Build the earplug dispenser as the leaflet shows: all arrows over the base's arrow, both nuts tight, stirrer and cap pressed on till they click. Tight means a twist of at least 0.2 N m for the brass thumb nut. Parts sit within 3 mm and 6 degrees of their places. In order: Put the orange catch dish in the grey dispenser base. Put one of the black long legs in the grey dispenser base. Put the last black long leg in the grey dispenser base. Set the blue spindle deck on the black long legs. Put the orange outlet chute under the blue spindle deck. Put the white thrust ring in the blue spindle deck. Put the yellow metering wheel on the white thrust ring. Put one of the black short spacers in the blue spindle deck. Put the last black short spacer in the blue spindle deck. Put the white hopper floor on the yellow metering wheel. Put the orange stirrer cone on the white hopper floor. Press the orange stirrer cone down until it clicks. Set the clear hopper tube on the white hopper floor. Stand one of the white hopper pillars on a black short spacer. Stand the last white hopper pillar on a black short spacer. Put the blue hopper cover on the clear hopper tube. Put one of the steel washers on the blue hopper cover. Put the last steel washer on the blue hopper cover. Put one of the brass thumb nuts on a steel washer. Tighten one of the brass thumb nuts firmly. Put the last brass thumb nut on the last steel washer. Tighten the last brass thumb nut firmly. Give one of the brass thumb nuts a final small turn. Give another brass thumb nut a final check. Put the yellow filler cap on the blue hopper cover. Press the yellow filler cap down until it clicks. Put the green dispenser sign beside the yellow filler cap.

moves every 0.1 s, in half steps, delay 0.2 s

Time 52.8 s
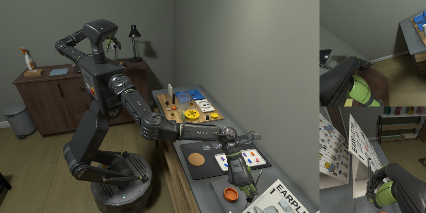C534 R586673352555582486472503404014t516531624i523559625m505560625r490543556l478542551e491619388 L401612637500600500420500439096t515512623i521394624m504394625r487393622l472396602e322594587

R500546500
R500534500
R498522501e517488508
R498508501t501521492
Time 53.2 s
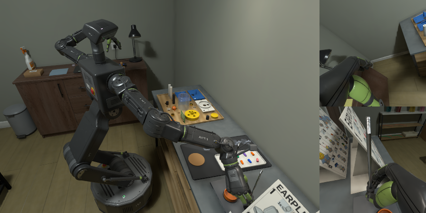C534 R586685352555583486472503404014t516531624i523559625m505560625r490543556l478542551e496617390 L401612637500600500420500439096t515512623i521394624m504394625r487393622l472396602e322594587

hold
R500498500
hold
Rt501516495i499492497m500493497
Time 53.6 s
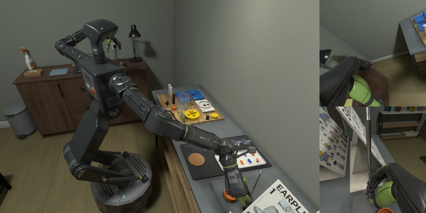C534 R586686352555583487472503404014t515531624i523559625m505560625r490543556l478542551e497616391 L401612637500600500420500439096t515512623i521394624m504394625r487393622l472396602e322594587

Rt501506499i500497499m500498499
Rt500499500i500501500m500501500
Rt500497500i500504500m500503500
Rt500496499i500506500m500505500
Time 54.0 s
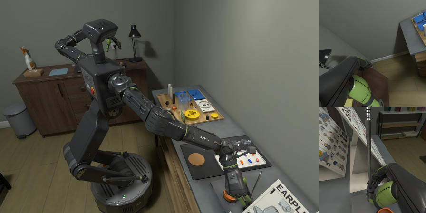C534 R585686351555583487472503404017t515528624i524560625m505561625r490543556l478542551e497616391 L401612637500600500420500439096t515512623i521394624m504394625r487393622l472396602e322594587

Rt500491500i500512500m500511500r500499502l501498502
Rt500491500r500498506l500499502
Rt500496500m501507500r500499505l501498506
Rr500499503l500499503
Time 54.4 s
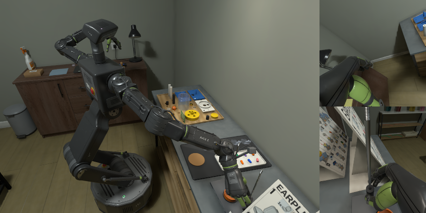C534 R585686351555583487472503404034t515521624i524570625m505570625r490542558l478540553e497616391 L401612637500600500420500439096t515512623i521394624m504394625r487393622l472396602e322594587

Rt500502500r500500502l501498503
Rr500500502l501499503
Rr500500502
R499496502r500500502
R491492505r500500502
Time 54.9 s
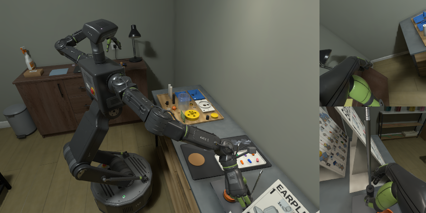C534 R585686351555583487472503404036t515521624i524572625m506572625r490541563l479538558e497616391 L401612637500600500420500439096t515512623i521394624m504394625r487393622l472396602e322594587

R483484505l500501501
R471474508r500500502
R464468511r500499501
R462466511
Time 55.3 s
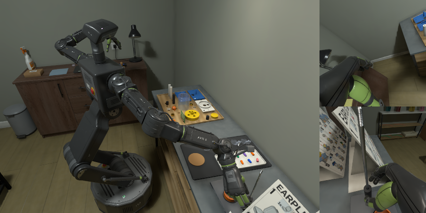C534 R581682353555583487472503404036t515521624i524572625m506573625r490541566l479539559e491617387 L401612637500600500420500439096t515512623i521394624m504394625r487393622l472396602e322594587

R467472510
R483484505
R497494503
hold
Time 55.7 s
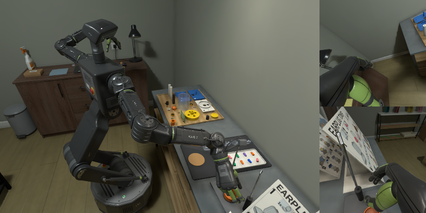C534 R575677354555583487472503404036t515521624i524572625m506573625r490540566l479539559e482618383 L400612637500600500420500439096t515512623i521394624m504394625r487393622l472396602e322594587

hold
R501498502
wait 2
R500500500
hold
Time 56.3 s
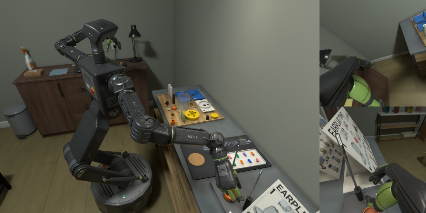C534 R575677354555583487472503404036t515521624i524572625m506573625r490540566l479539559e482618383 L401612637500600500420500439096t515512623i521394624m504394625r487393622l472396602e322594587

hold
hold
R499488502500496500500t500501500
R496476501499490498500t501509499i499496500m500496500r500500499l500500499
R496464501498484499500t500502500i500499500m500499500r499500500l500499500
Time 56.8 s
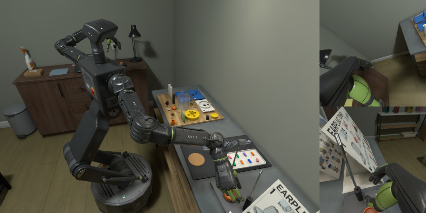C534 R575678354555583487472503404036t515521624i524572625m506573625r490540566l479539559e482618383 L401612637500600500420500439096t515512623i521394624m504394625r487393622l472396602e322594587

R496454499498480501500t501510498i500495499m500495499r500500498l500500499
R496444499500474500500t500501500i500499500m500499500r500500501l500500501e459504487
R494436500499468498500t500509498i500495499m500495499r500501498l500501498e452508487
R494428500499466498500t500499501i500500501m500500501r500500501l500500501
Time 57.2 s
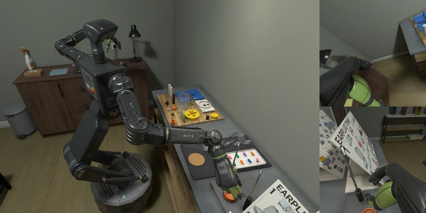C534 R574669354556583493485503401026t516528623i524569625m506569624r490540565l479539559e474619380 L401612637500600500420500439096t515512623i521394624m504394625r487393622l472396602e322594587

R496424499498464499500t499495502i500501501m500501501r500500501
R496424499498462499500
R495422497499462498500
R497422497499464498500t500498500
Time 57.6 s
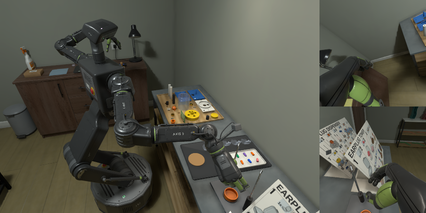C534 R573652354556582510514502401027t515526624i523569626m506569625r490540566l478539560e465618378 L401612637500600500420500439096t515512623i521394624m504394625r487393622l472396602e322594587

R497424497498464499500
R497424497498462501500e498498501
R496426499498462501500
R497434505499462498500
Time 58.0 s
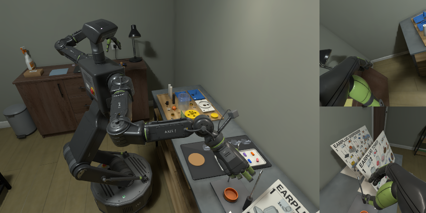C534 R572638353553582523537501407030t515525625i523569626m506569625r490540566l478539560e463616378 L401612637500600500420500439096t515512623i521394624m504394625r487393622l472396602e323594588

R496444514499462498500
R493460527498464499500
R490474538498464499500
R490490551498462499500
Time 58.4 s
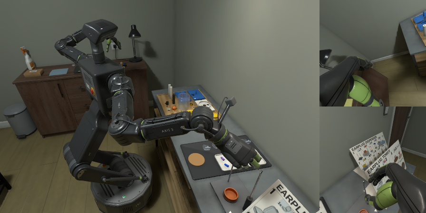C534 R570624355545581536562501421030t515524624i523569626m506569625r490540566l478539560e466615378 L401612637500600500420500439096t515512623i521394624m504394625r487393622l472396602e323594588

R488502560500462500500
R486510567500464500500
R487514568500464500500
R487514568498462501500
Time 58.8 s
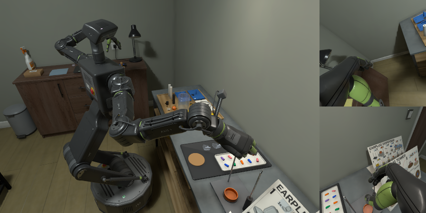C534 R567623367534582547581500441030t515524624i523569626m506569625r490540566l478539560e465618378 L401612637500600500420500439096t515512623i521394624m504394625r487393622l472396602e323594588

R487514570498462501500
R489514570500464500500
R489516570500462500500
R489514570500462500500
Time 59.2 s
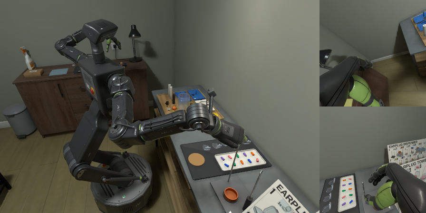C534 R564627382520582553594499465030t515524624i523569626m506569625r490540566l478539560e464621378 L401612637500600500420500439096t515512623i521394624m504394625r487393622l472396602e323594588

R489512570499462498500
R490514572499462498500
R490514572500464500500
R490514572500464500500e518510505
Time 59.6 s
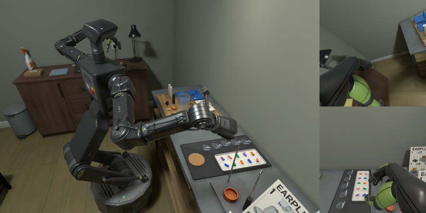C534 R561630396505582557600498493030t515524624i523569626m506569625r490540566l478539560e466623379 L401612637500600500420500439096t515512623i521394624m504394625r487393622l472396602e323594588

R490514574500462500500e521510506
R490514574498464501500e523504506
R490514574498464501500e527500507
R490514574500464500500
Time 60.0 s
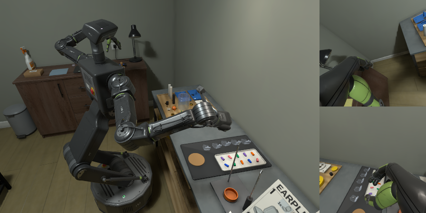C534 R557634412490583555598498521030t515524624i523569626m506569625r490540566l478539560e471624380 L401612637500600500420500439096t515512623i521394624m504394625r487393622l472396602e323594588

R490514574499462498500
R490514574499462498500
R491512576500464500500
R491512576498464501500
